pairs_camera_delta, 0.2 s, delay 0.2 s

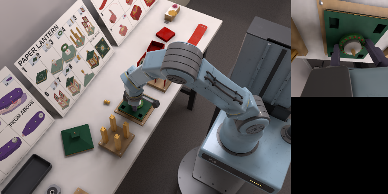R -43 45 1308, 0 57 82, 19 -81 56, 56. Camera 1989, 0 -57 -82

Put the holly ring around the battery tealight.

position x=+0 y=+0 z=+1 rotation rx=+0.1 ry=-0.1 rz=+0.0 grip=+11
